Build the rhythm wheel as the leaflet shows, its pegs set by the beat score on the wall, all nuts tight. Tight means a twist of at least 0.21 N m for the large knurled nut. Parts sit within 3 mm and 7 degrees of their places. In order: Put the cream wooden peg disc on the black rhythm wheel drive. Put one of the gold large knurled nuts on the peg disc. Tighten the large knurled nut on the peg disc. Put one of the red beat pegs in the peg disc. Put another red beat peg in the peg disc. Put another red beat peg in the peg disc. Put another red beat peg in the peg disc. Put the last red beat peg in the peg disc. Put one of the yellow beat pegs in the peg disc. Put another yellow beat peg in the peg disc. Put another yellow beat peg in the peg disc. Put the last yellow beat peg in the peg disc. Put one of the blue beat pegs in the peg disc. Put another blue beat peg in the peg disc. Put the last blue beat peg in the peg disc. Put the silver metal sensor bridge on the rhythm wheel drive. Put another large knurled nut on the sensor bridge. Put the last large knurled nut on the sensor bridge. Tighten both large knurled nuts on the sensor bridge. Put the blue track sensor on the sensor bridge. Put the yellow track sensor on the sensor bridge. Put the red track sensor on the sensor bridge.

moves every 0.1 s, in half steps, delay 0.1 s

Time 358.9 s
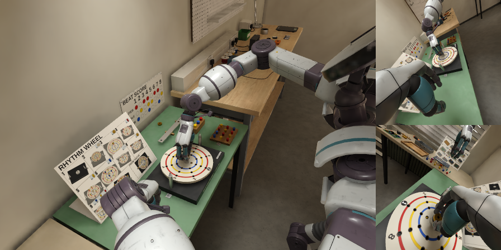C536 R492707469501600500448501414016t522541652i534579654m509577654e592617546 L464680371500600500494500400042t522473653i534411654m509411654e525626255

R503502503501544502500t500516494i498491497e507434497
R503502503501542502500
R503502503503542501500t501517494i498489497m500490496e494434485
R503502503503542501500t501521493i498487496m499489496e500470496
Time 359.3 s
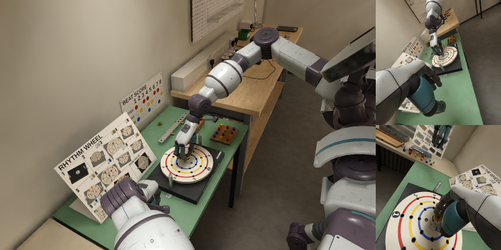C536 R492707468500600499424500435016t522542651i534580654m509577653e593603545 L464680371500600500494500400042t522473653i534411654m509411654e525627255

R503502503503542501500t501523492i497486496m499487495e513516510 Le500502500
R503502503501542502500e522554521
R501502502501542502500t501522492m500488495e523574523
R501502502501548502500t501520493i498487496m500489496e519580518
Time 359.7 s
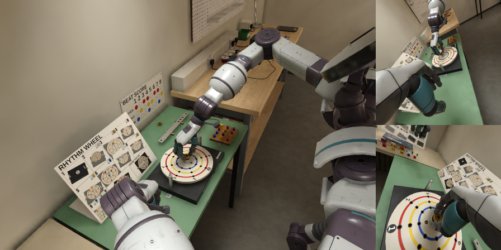C536 R492707468500600499408500460015t522542652i534579654m508577654e595604546 L464680371500600500494500400042t522473653i534411654m509411654e525627255

R501502502503562501500
R501502502503574501500t501518494i498488496m500490496
R500502500503584501500t500517494e462538482
R502502499503592501500t500517494m500491496
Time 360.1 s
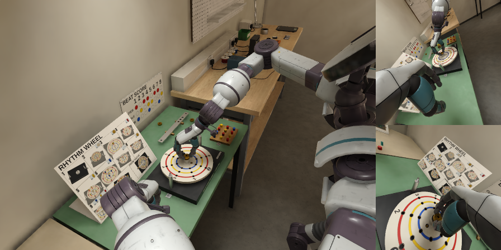C536 R492707468500600499400500504016t522542652i534579654m509577654e596618548 L464680371500600500494500400042t522473653i534411654m509411654e525626255

R501500497503598501500t500517494i498490497e424526454
R499500498503600501500m499492497
R499500498504600498500e412524438
R499500498504600498500
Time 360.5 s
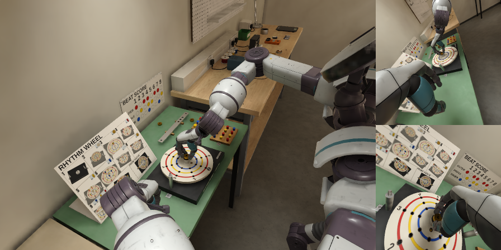C536 R492708467499600498425501567016t522541652i534579654m509576654e583624541 L464680371500600500494500400042t522473653i534411654m509411654e525627255

R499500498504600498500e415508428
R499500498504598498500e411458421
R499498498504570498500e435440439
R500498500504532498500t500519494i498490497m500492497
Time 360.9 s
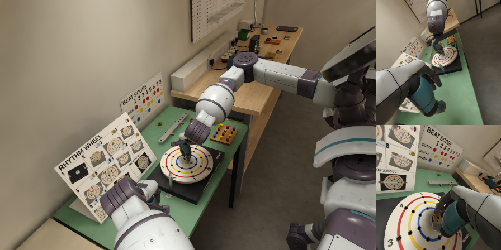C536 R492708467499600499485501599016t522541652i534578654m509576654e567625527 L464680371500600500494500400042t522473653i534411654m509411654e525627255

R501498502501508497500
hold
hold
Rt500517495i498491498m500493497
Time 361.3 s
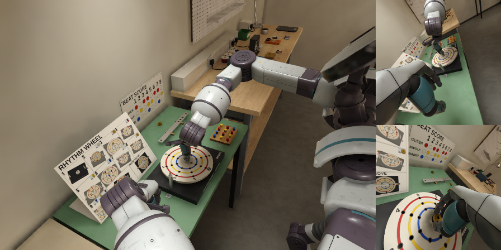C536 R492708467500600500493500600016t522541652i534578654m509576654e563621523 L464680371500600500494500400042t522473653i534411654m509411654e525627255

Rt500508498i499496499m500497499
Rt500499500i500500499m499500500
Ri500501500m500501500
Ri500501500
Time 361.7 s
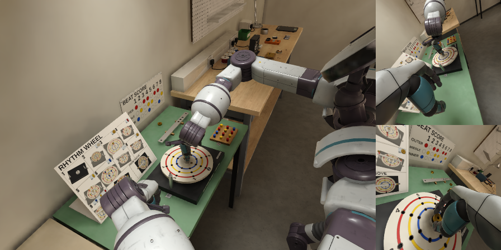C536 R492708467500600500493500600019t522539652i534579654m508577654e563621523 L464680371500600500494500400042t522473653i534411654m509411654e525627255

Rt500500499i500501500m500501500
Rt500499500i500502500m500502500
Rt500494500i500506500m500507500
Rt499492501i499508500m500508500
Ri499505500
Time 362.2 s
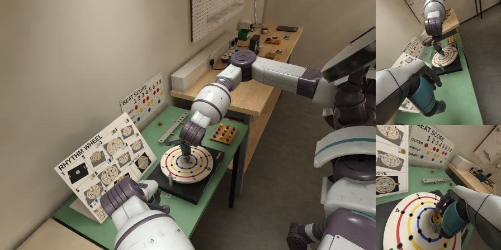C536 R492708467500600500492500600027t522535652i534584654m509581654e563621523 L464680371500600500494500400042t522473653i534411654m509411654e525627255

Ri499501500m500503500
hold
R500500500500498500500
R501500502500472500500e512482512
R502500504500434500500
